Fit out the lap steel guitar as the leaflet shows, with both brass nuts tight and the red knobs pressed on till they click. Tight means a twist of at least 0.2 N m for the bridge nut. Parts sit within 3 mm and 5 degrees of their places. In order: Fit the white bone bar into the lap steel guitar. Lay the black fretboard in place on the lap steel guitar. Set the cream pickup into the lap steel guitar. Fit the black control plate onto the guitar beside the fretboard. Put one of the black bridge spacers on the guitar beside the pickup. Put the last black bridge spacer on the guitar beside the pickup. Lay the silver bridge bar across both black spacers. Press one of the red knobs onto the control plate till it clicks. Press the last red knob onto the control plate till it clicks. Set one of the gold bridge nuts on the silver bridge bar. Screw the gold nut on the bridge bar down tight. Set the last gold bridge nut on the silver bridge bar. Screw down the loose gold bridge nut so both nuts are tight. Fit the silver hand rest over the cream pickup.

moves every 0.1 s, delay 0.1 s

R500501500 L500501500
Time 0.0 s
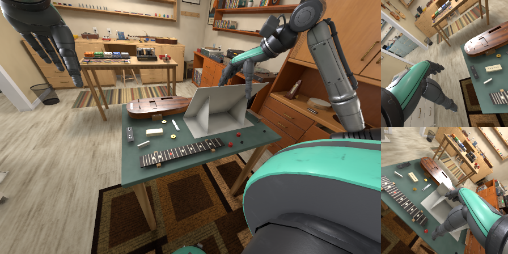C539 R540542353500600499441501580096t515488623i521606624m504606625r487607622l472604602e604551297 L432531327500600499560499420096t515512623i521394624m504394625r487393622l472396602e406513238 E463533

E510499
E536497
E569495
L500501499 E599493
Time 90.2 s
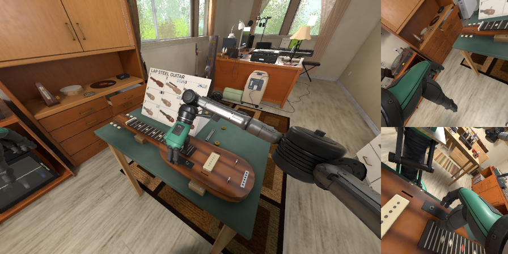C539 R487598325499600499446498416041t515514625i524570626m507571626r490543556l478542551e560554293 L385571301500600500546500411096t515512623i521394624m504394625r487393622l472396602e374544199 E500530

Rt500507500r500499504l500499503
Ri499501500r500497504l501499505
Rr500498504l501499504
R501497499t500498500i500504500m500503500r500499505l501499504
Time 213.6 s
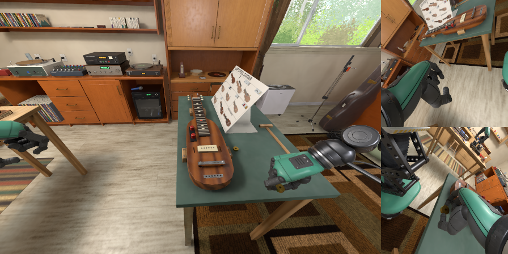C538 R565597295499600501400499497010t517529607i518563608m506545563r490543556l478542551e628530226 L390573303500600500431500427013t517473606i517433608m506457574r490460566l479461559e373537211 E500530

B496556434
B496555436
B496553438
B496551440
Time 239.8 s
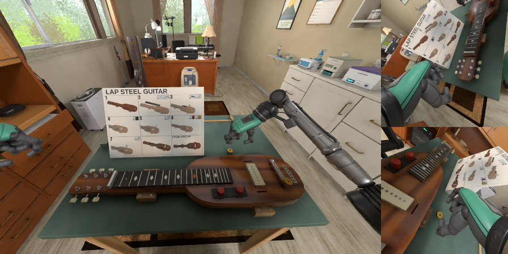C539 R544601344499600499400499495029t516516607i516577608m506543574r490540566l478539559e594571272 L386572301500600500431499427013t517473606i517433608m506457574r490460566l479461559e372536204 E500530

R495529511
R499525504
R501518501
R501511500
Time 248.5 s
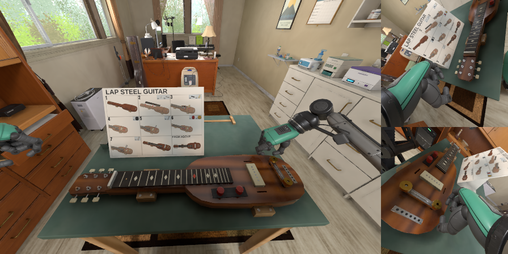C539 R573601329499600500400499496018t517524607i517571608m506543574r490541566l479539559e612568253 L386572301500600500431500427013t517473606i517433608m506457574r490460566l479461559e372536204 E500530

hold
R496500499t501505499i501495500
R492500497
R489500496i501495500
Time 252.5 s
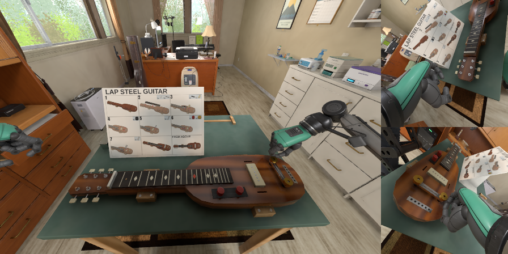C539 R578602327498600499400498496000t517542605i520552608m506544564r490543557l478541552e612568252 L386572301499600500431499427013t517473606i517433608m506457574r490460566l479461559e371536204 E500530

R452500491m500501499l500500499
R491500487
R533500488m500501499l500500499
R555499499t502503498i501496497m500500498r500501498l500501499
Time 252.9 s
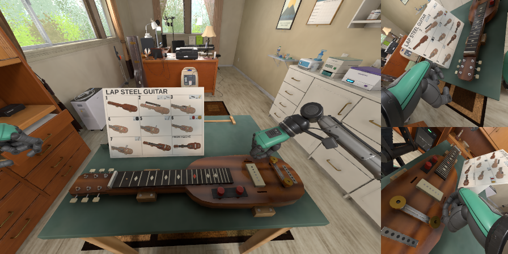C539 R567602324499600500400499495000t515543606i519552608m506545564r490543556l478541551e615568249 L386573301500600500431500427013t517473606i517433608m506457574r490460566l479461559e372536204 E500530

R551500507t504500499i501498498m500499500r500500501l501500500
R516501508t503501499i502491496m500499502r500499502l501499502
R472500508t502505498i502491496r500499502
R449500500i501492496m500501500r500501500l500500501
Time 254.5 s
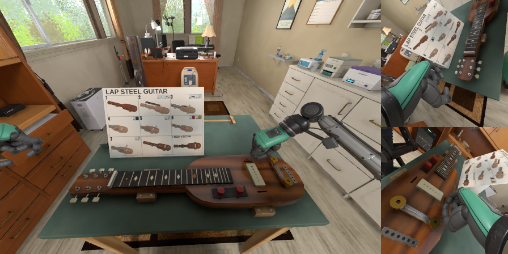C539 R570601324499600500400499496000t514543606i519552608m507545563r490543556l478541551e614568249 L386572301500600500431500427013t517473606i517433608m506457574r490460566l479461559e372536204 E500530

R551500507t504501499i501498498m500500501r500500501l500500501
R516501508t503502499i502492496m500499503r500499503l501499502
R473500508t502505497i502491495m500499502r500499502
R449500500t502506497r499500500l501500500
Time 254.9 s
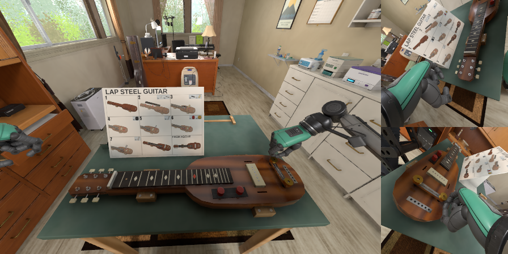C539 R575602328498600500400498496000t517543606i521552608m507544565r490542558l479541553e612568253 L386572301499600500431499427013t517473606i517433608m506457574r490460566l479461559e371536204 E500530

R452500491m500501499r500501498l500501499
R490500487m500501498
R533500488l500500499e515487482
R555499499
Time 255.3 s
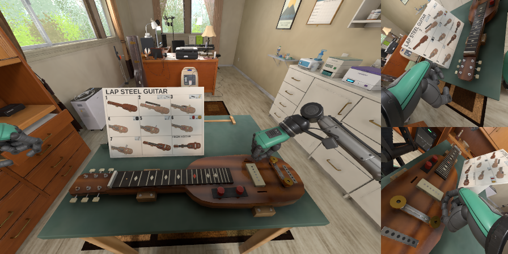C539 R567602324499600500400499495000t515543606i523551608m507545563r490543556l478542552e614568249 L386572301500600500431500427013t517473606i517433608m506457574r490460566l479461559e372536203 E500530

R551500507t504499500i497500499m500500501
R521502508t503499500i496488494m500499503r500499502l501499502
R481503506t501502500i498484492m500499502r500499501l501500501
R453501499i500490494m500500499
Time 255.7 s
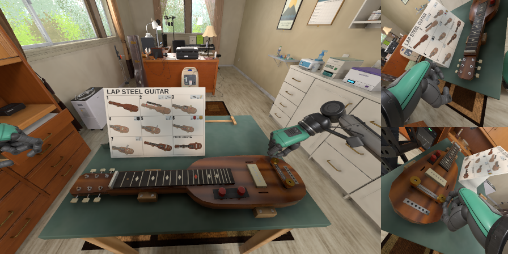C539 R578602327499600499400499496000t517544605i521554609m507544565r490542557l478541552e613568252 L386573301500600500432500427013t517473606i517433608m506457574r490460566l479461559e372536204 E500530

R452500491r499501499l500501499
R489499487t501505497i499493495
R532499489t502505497
R555500499
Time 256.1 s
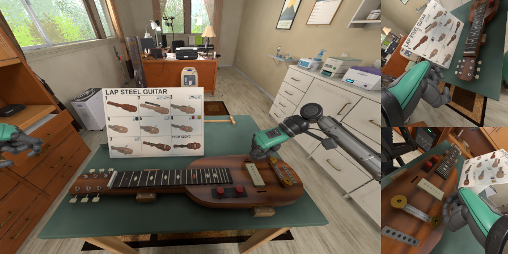C539 R567602324499600500400499495000t515544606i519553609m507545563r490543557l478542551e614569249 L386573301500600500431500427013t517473606i517433608m506457574r490460566l479461559e373536204 E500530

R552500507t504501500i501496498m500500501
R516500508t504502499i502491495m500500503r500499502l501499502
R476499509t503505497i502491494m500500502r500499501l500499501
R471500507t502506497i501492495m500500499r500500499
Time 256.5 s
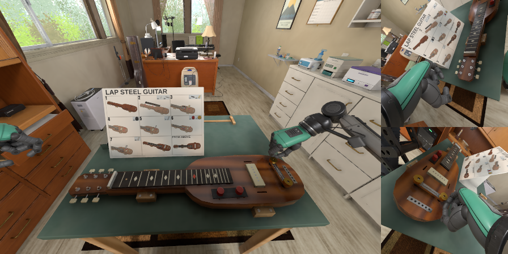C539 R575602328498600500400498496000t517543606i519553609m507545565r490542558l478541553e612569253 L386572301499600500431499427013t517473606i517433608m506457574r490460566l479461559e371536204 E500530

R487500503l500500499
hold
R502499500l500501499
R498499499t502504498i502494496m500501498r500501498l500501498
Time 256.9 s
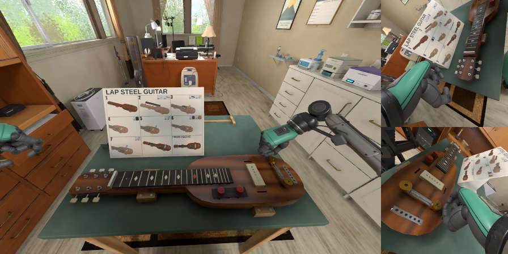C539 R573602328499600500400499495000t516543606i519553609m507545563r490543557l478541552e611569253 L386572301500600500431500427013t517473606i517433608m506457574r490460566l479461559e372536204 E500530

R478500494t501501499i501497498m500500501r500501500l501500500
R464500488m500499503r500499502l501499502e501503496
R492500486t501501499m500499504r500499503l501499503
R532500489m500500503r500499503
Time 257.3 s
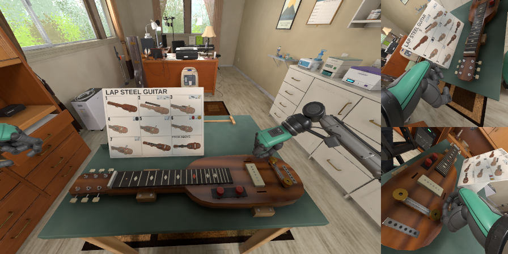C539 R566602324499600500400499495000t516542606i519553609m507544565r490542558l478541553e613569251 L386572301500600500431500427013t517473606i517433608m506457574r490460566l479461559e372536204 E500530

R553499499t501501499m500500502r500499502l501499502
R550500507t504501499m500500502r500499502
R515501509t503503498i502489494m499500500r500499500
R472500508t502505498i502491495m500500498r500501498l500501498
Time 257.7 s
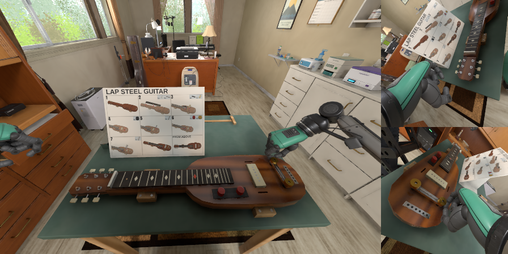C539 R582602326499600499400499496000t517543605i519554609m507544568r490541560l479540554e614567250 L386572301500600500432499427013t517473606i517433608m506457574r490460566l479461559e372536203 E500530

R449500501t501506498m500500497r500501497
R452500491m500500497
R490500486m500501498r500501498l500501498
R532500488t501507497m500501498
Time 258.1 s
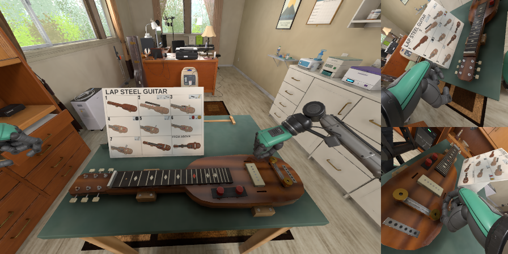C539 R564602325499600500400499495000t517543606i522552608m506544564r490542557l478541552e613570251 L386572301500600500431500427013t517473606i517433608m506457574r490460566l479461559e372536204 E500530

R554499499t501504498i498495497m500501498r500501498l500501498
R552500508t504499500i498498499m500500501r500500501l501500501
R520501510t503500499i499489494m500499503r500499502l501499502
R479500509t502503498i502489493m500499502
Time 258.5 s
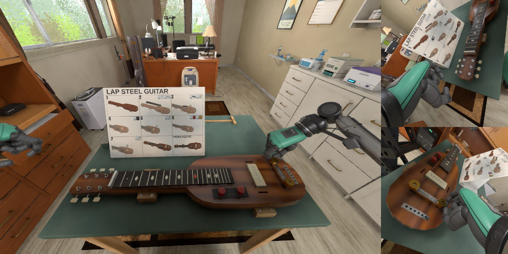C539 R580602327498600499400498496000t517544605i519554610m506545564r490543557l478541552e613568251 L386572301500600500432500427013t517473606i517433608m506457574r490460566l479461559e372536204 E500530

R472499506t502506498m500500499r500500499l500500499
R486499503
hold
hold
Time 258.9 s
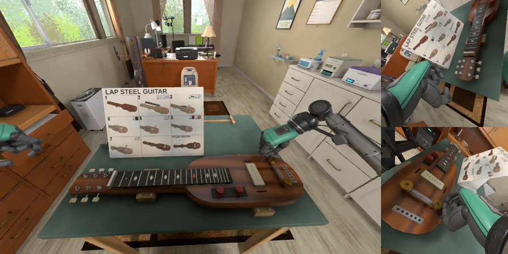C539 R573602329499600500400499495000t518544606i521553609m506545564r490542557l478541551e612569253 L386572301500600500431500427013t517473606i517433608m506457574r490460566l479461559e372536204 E500530

Rr500501499
Rt501503498i499493495m500501498l500501499
Rt500501499i498496497m500500501r499500500l500500501
Rt500500499i499496497m500499502r500499502l501499502
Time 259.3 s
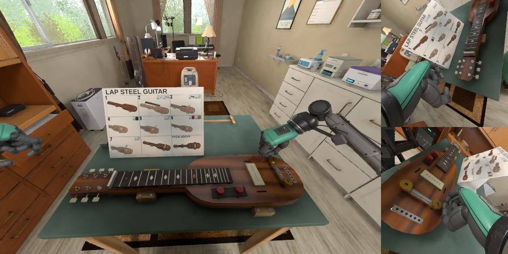C539 R573602329499600500400499495000t517543605i520553609m506545562r490543556l478542551e611569253 L386572301500600500431500427013t517473606i517433608m506457574r490460566l479461559e372536204 E500530

R498500499m500499504r500499503l501499503e502497499
R493500498r500499503
R483499494i501497498m500500503l500500502
R469500488
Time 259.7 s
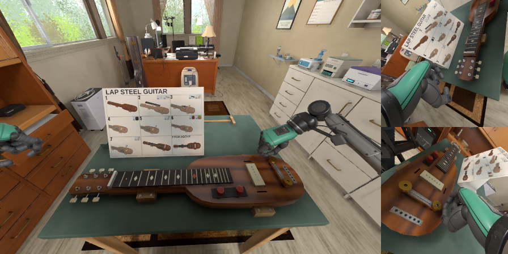C539 R570602328499600500400499496000t517543605i519553609m506544566r490542559l478541553e611569253 L386572301500600500431500427013t517473606i517433608m506457574r490460566l479461559e372536204 E500530

R482500486r500500501
R518500486l501499501
R546499494
R559501503t503498501
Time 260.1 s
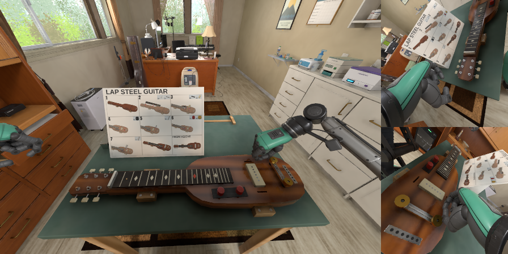C539 R570601323499600500400499495000t513546604i520555609m506544568r490542560l478540555e615568248 L386573301500600500431500427013t517473606i517433608m506457574r490460566l479461559e372536203 E500530

R537502508t505500500i501493496
R496501508t503503498i503483491m500500498r500500498l500501498
R460500502t501504498i501490494m500500497r500501497
R445500491i499493496l500501498
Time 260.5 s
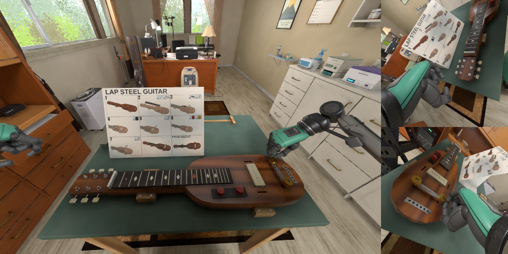C539 R572602327498600499400498496000t517542605i523551608m506544566r490542559l478541554e611569252 L385572301499600500431499427013t517473606i517433608m506457574r490460566l479461559e371536204 E500530

R468499484t501506497m500500497r500501498l500501498
R512499485m500501498r500501498
R546500493t503507497i501493496
R563501502t505500499i501495498m500501499l500500499
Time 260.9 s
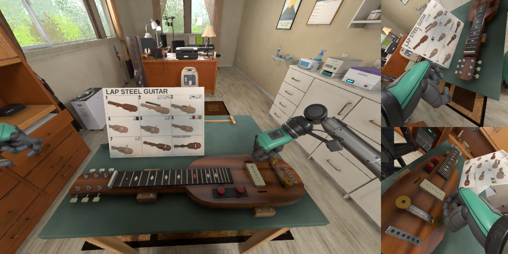C539 R572601323499600500400499495000t511546605i520553608m506545563r490543556l478542552e616568248 L386573301500600499431500427013t517473606i517433608m506457574r490460566l479461559e373536203 E500530

R540502508i500495498m500499503r500499502l501499502
R501502508t504500500i502482491l501499502e495500510
R462499502t501503498i502487492m500500501r500500501l501500501
R446499492t501505498m500501498r499501499l500501499
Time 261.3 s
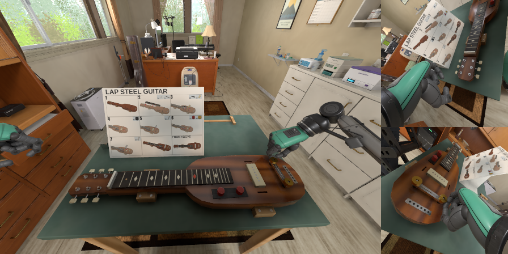C539 R572603327499600499400499496000t518544605i521554610m506544566r490542558l479541553e612569252 L385572301499600500431499427013t517473606i517433608m506457574r490460566l479461559e371536204 E500530

R467499485r499501498l500501498
R512499485i501491494
R547500493m500500499r500500499
R564501502t504497501i501493497
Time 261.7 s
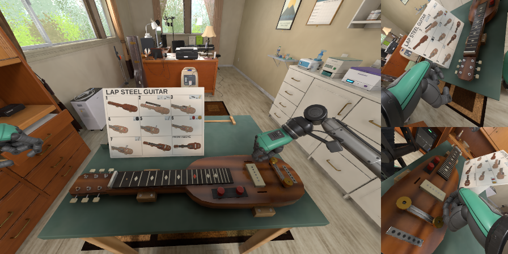C539 R572601322499600500400499495000t512550604i518558610m506545563r490543556l478542551e616568247 L386573301500600499431500427013t517473606i517433608m506457574r490460566l479461559e373536203 E500530

R545505507t505494502i501492497m500499504r500499503l501499503
R502508508t505498502i503483492m500499505r500498504
R463502502t502503498i503486492m500500502r500499502l500499502
R446499492i502491494m500501498r500501499l500500499
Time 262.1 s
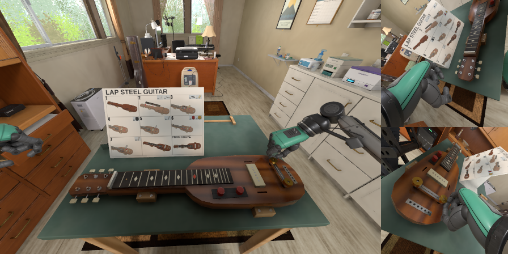C539 R575603326498600499400498496000t517544606i519554610m506544567r490542559l479541554e612569251 L385572301499600500431499427013t517473606i517433608m506457574r490460566l479461559e371536204 E500530

R467498485t501505498i502492495r500501498
R512499484t502506497
R547500493m500500499r500500499l500501499
R564501503t505496500i499497498m500499502r500500501l501500501
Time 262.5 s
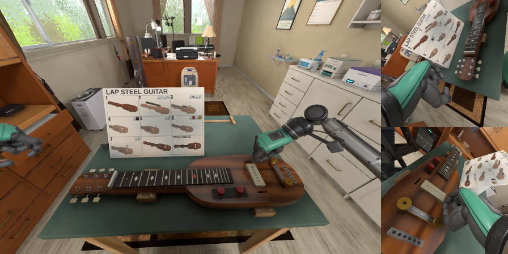C539 R569601322499600500400499495000t511551604i521552608m506545564r490542558l478541553e616568247 L386573301500600499431500427013t517473606i517433608m506457574r490460566l479461559e373536203 E500530

R542505509t507495503i499496498m500499505r500499504l501499503
R507507512t504494505i500481492m500499504r500499503e495501511
R471507505t501499503i505473488m500501500r500499500l501500500
R451506492t499499503i503487492m500500497r500501497l500501498
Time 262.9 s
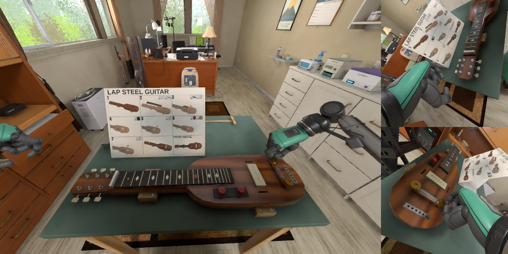C539 R572601326498600500400498496000t518549600i518555611m506544568r490541560l479540555e612568251 L385572301499600500431499427013t517473606i517433608m506457574r490460566l479461559e371536204 E500530

R467504484
R510500483m500500497r500501497l500500498
R545499491l500501498
R562501503t501490508i499495496m500501499r500500499l500500499
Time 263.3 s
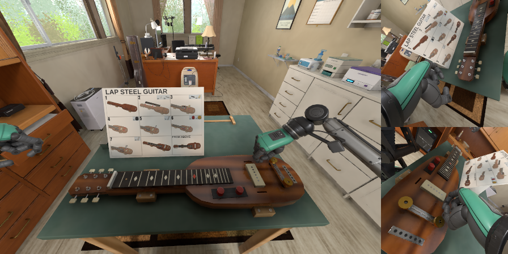C539 R569601321499600500400499495000t517558596i521553609m506544564r490542557l478541552e617567246 L386573301500600500431500427013t517473606i517433608m506457574r490460566l479461559e373536204 E500530

R540505512t501493508i500490494m500500503r500499502l501499502
R505507518t500497504i500475489m500500501r500500501l501500501
R488508518i503467486m500500499r500501500l500501500
R491507509t499499503r500501498
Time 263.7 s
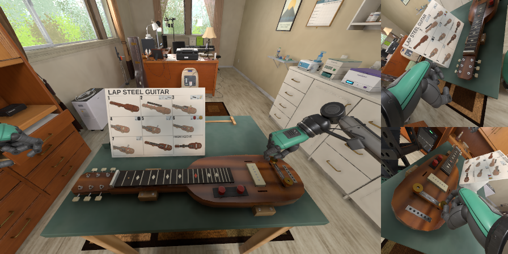C539 R575601326499600500400499496000t520552599i519555611m506545565r490542558l479541553e613568251 L386573301500600500432500427013t517473606i517433608m506457574r490460566l479461559e372536204 E500530

Rt498497504i501489492l500500499
Rm500500499l500500499
Rt499498504
Ri502490493
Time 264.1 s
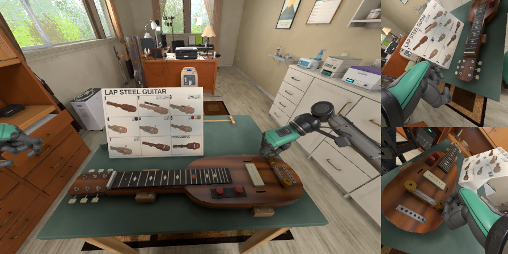C539 R573602327499600500400499495000t519551599i518554611m507545563r490543556l478542551e613569252 L386572301500600500431500427013t517473606i517433608m506457574r490460566l479461559e372536204 E500530

Rt499498504
Rt499495504i502494494m500500502r500500502l501499501
Rt499488507i501501496m500500504r500498506l501497503
Rt499484507i500506497m500500507r500498505l501498507
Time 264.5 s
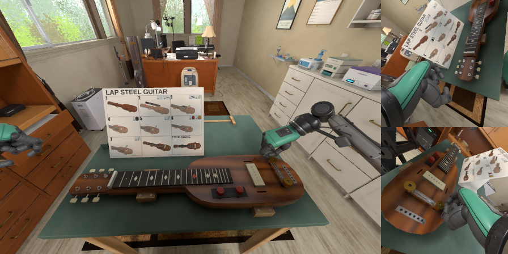C539 R573602327498600500400498496000t519550599i519554611m507544564r490542557l478541552e612569252 L386572301500600500431499427013t517473606i517433608m506457574r490460566l479461559e372536204 E500530

Rt498484507m500500506r500498507
Rt499489505m500500506l500500504
Rm500499505r500500502
Rr500500501l500500501
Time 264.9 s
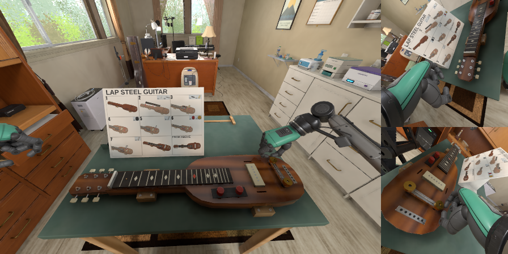C539 R574602327499600500400499496003t518534606i518560608m507544573r490540565l479539559e612569252 L386572301500600500431500427013t517473606i517433608m506457574r490460566l479461559e372536204 E500530

hold
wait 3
Rt500505500i500495500
hold
Ri501495500
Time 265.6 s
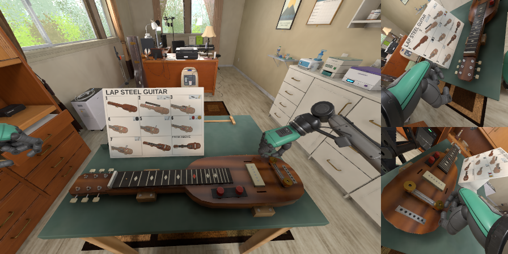C539 R574602327499600500400499496000t518537606i518557608m507543575r490540566l479539559e612569252 L386572301500600500431500427013t517473606i517433608m506457574r490460566l479461559e372536204 E500530

Ri501495500
Rt500501500i501495500
Rt500501500
Rt500504500
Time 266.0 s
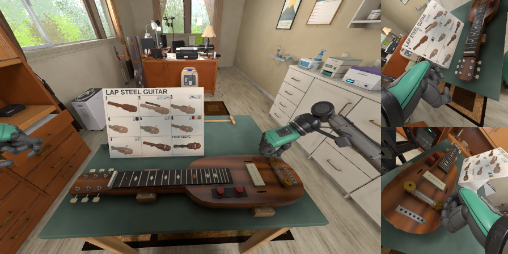C539 R574602327499600500400499495000t518539607i520552609m507543575r490540566l479539559e612569252 L386572301500600500431500427013t517473606i517433608m506457574r490460566l479461559e372536204 E500530

Ri500499499
Rt500502499i500497498m500500499
Rt500502498m500500497r500501498l500500498
Rr500500497
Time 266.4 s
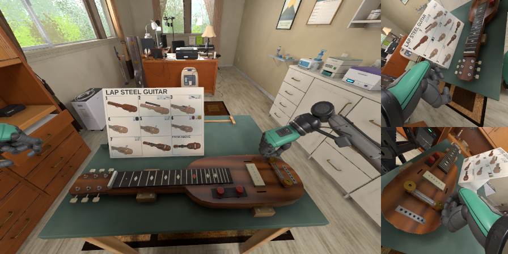C539 R574602327499600500400499495000t517540606i519551608m507543573r490540564l479539558e612569252 L386572301500600500431500427013t517473606i517433608m506457574r490460566l479461559e372536204 E500530

Rm500500497l501500497
Rm500500497r500500497l501501498
R495500501l500501498
R485499503500500499500m500500498r499501498
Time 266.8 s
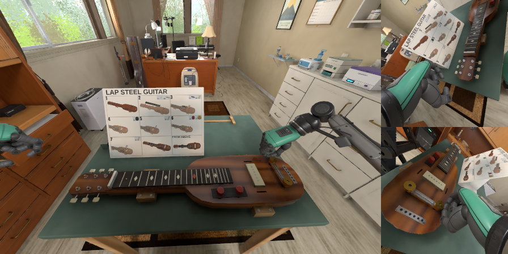C539 R573602327499600500400498496000t517540606i519551608m507543570r491540561l479540556e612569252 L386572301500600500431500427013t517473606i517433608m506457574r490460566l479461559e372536204 E500530

R475499498t500501499
R468499486
R485500479
R520499482
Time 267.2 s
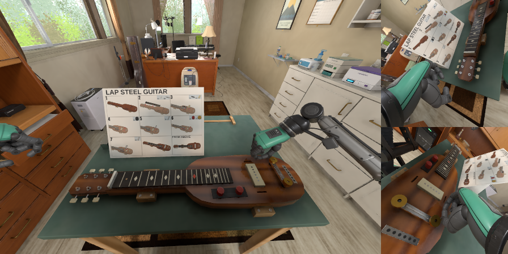C539 R563602323500600500400500496000t515540606i519551608m507543569r490541561l478540555e612571250 L386573301500600500431499427013t517473606i517433608m506457574r490460566l479461559e372536204 E500530

R548500491e516484483
R564500502i501497498
R547506511t508497501i501496499r500500501
R521506519t508494503i503484493m500500499r500501499l501500499
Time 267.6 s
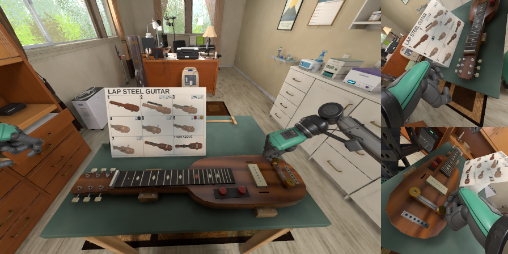C539 R581601325500600499400500496000t516544604i518557611m507543568r490541561l478540555e616567249 L386573301500600500432500427013t517473606i517433608m506457574r490460566l479461559e373536203 E500530

R492501492500499502500t504500500i504480490m500500497r500501498l500501498 B500500500
Ri502491495r500501497
Rt501505498m500500497r500501497l500501498
R497496497501500500500m500501498l500501498 B500500499
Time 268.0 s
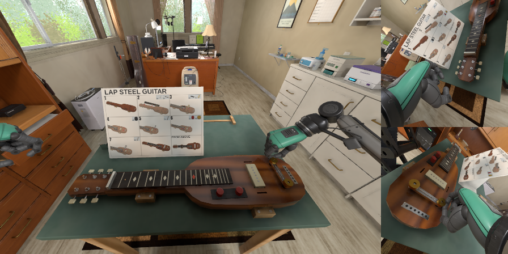C539 R576601324499600500400499496000t517540606i520549608m507544565r490542558l478541553e615567247 L386573301500600499431499427013t517473606i517433608m506457574r490460566l479461559e372536202 E500530

Rm500501498r500501498
R501497496502499500500
Rt500502499i499498498m500501499r500501499l500500499
Rt500501499i499499498m500500501r500500501l501499501
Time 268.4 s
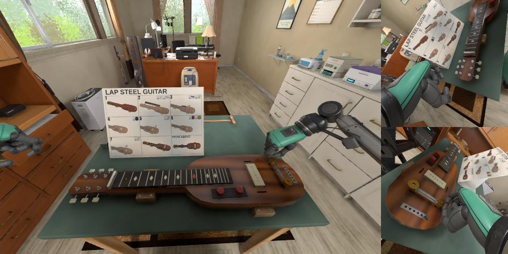C539 R576601325499600501400499497000t517541606i520551609m507545563r490543556l478542551e614567248 L386572301500600499431499427013t517473606i517433608m506457574r490460566l479461559e372536203 E500530

R499497498m500499503r500499502l501499502
R499498503r500499503l501499503
R498498507m500500503 L500500499
R498498510t501501500i501498498r500500502
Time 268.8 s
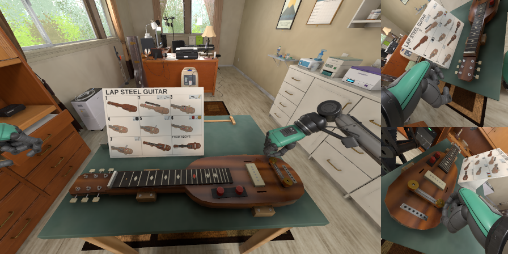C539 R576601328499600502400499496000t517541605i519552608m507544567r490542559l479541554e613568251 L386572301500600500431500427013t517473606i517433608m506457574r490460566l479461559e372536204 E500530

R499498509500500499500l500499501
hold
hold
hold
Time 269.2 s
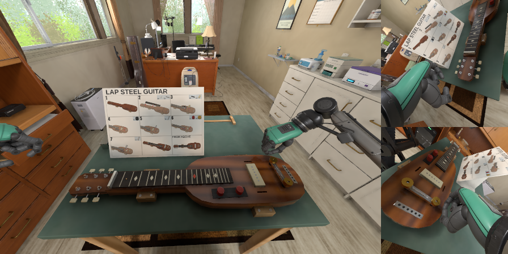C539 R576600329500600502400500496000t517541605i520552608m507544567r490542560l478540555e612568253 L386572301500600500431500427013t517473606i517433608m506457574r490460566l479461559e372536204 E500530

hold
R499501499
R497504497500499500500
R495507494499499501500
R495505491i500498499
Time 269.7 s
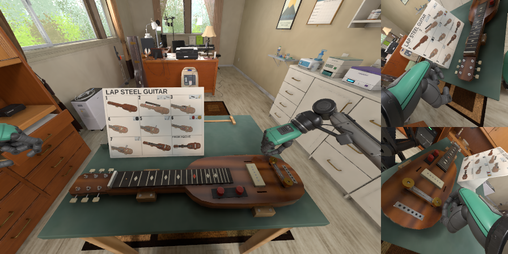C539 R574602328499600501400499495000t517541605i520552608m507544567r490542560l478540555e612569252 L386572301500600500431500427013t517473606i517433608m506457574r490460566l479461559e372536204 E500530

R497502490t500500499
R500500491
R501500493
R501500494t500502500i501495497m500499501r500499500
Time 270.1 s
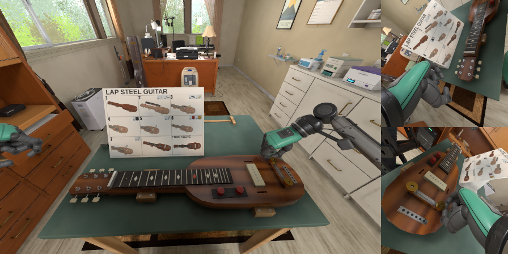C539 R574602325499600501400499496000t517540604i519553609m507544567r490542560l478540555e614568249 L386573301500600499431499427013t517473606i517433608m506457574r490460566l479461559e372536203 E500530

Rt501505499i502492495m499500500r500500499l501501499
Rt501505498i501491494m500500498r500501498l501501498
Rt501505498i500492495m500500497r500501497
Ri497494495m500500497l500501498
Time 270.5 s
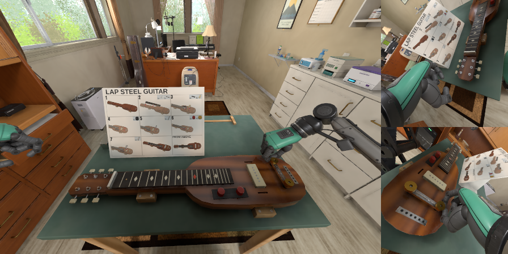C539 R574603324499600500400499496000t516542605i522551608m507544566r490542558l479541553e614568248 L386573301500600499431499427013t517473606i517433608m506457574r490460566l479461559e372536202 E500530

Rm500501497r499501498
R503497495500499500500t502505498i500493495l500501498
Rr500501499
Rr500500499
